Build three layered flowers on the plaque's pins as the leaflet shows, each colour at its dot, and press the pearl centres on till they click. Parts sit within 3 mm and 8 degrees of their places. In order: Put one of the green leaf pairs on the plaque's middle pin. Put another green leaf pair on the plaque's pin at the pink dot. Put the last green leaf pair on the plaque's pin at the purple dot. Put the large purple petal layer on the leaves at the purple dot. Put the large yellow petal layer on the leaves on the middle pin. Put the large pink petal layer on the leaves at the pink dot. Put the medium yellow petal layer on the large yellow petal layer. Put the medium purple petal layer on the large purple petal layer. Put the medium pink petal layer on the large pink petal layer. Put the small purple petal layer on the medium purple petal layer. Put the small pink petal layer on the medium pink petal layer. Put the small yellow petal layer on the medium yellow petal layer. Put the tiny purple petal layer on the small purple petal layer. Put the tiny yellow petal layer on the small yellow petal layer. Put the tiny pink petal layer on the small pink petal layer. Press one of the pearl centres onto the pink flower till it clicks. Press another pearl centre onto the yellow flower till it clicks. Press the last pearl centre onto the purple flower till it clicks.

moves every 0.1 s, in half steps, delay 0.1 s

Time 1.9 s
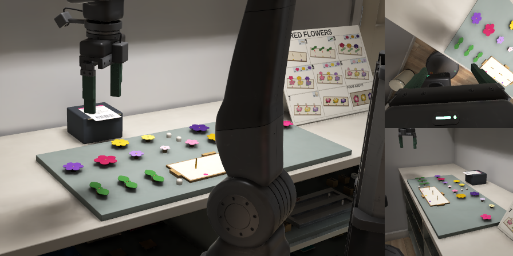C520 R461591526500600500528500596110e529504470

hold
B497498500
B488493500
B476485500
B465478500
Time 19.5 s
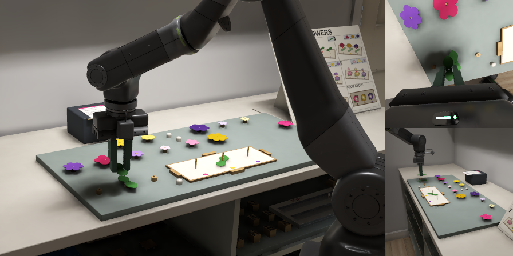C520 R469636550500600500593500536019e529522507

R581498553500530500500
R581500553502530498500
R579500553502530498500
R579498553500530500500
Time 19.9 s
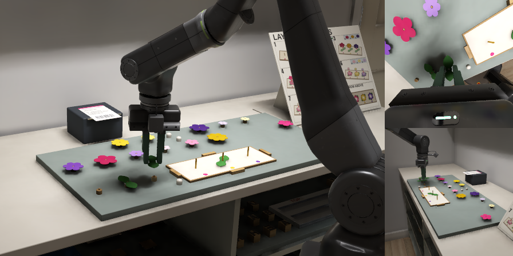C520 R486636562500600500599500513019e537519512

R579498551500530500500
R572500546500530500500
R560502539502530498500
R543502528502526498500
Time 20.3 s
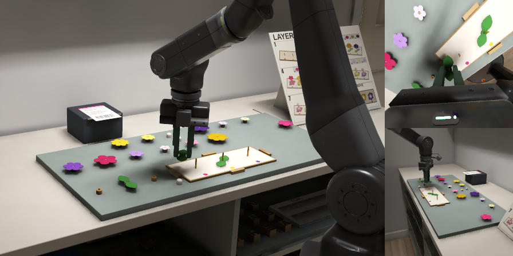C520 R503636574499600499600501490019e544517517

R528504516500522500500
R515504507500514500500
hold
hold
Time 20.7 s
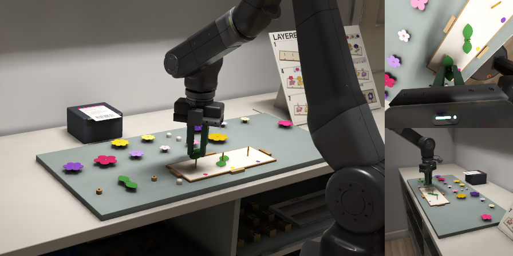C520 R509637578500600500597500474019e546517520

hold
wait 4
R502504498
R502508498
R502510498
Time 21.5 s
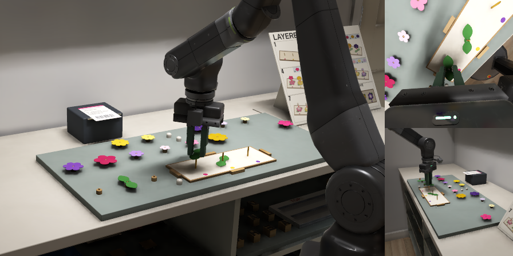C520 R509638578500600500597500474019e546518520

R500512498
R500518498
R502524498
R502522498
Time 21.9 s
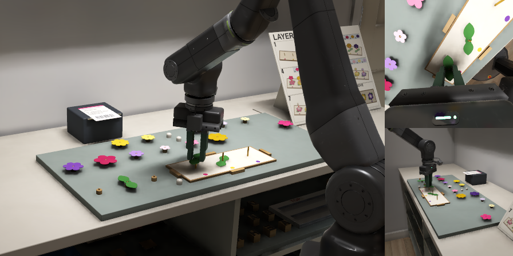C520 R509641578500600500597500474019e545519521

R502518498
R502512498
R500506498
hold
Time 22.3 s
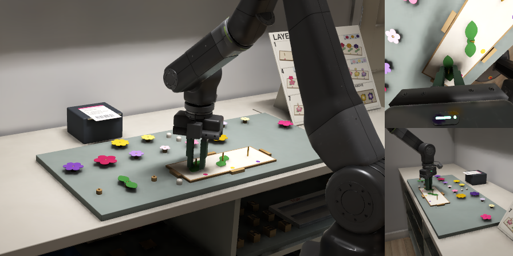C520 R510646578500600500597500474019e543520523

hold
R502498498
hold
R502498498500500500510
R502498498500500500509
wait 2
